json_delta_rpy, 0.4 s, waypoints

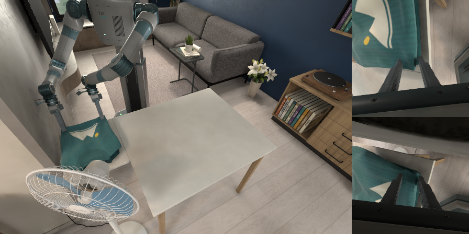R 640 -237 67, 39 28 -88, -70 -52 -48, 42. L 500 -42 67, 39 29 -88, -71 -52 -48, 43. Base. Camera 1355 544 968, -72 -6 -70, -11 99 3

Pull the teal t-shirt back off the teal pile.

{"right": {"position": {"x": -17.4, "y": -11.5, "z": 34.5}, "rotation": {"roll": -0.1, "pitch": 0.1, "yaw": 0.0}, "grip": 0.40}, "left": {"position": {"x": -15.7, "y": -12.0, "z": 34.7}, "rotation": {"roll": 0.0, "pitch": 0.1, "yaw": 0.0}, "grip": 0.40}, "base": {"forward": -0.2, "left": -1.0, "turn_left": 0.0}}
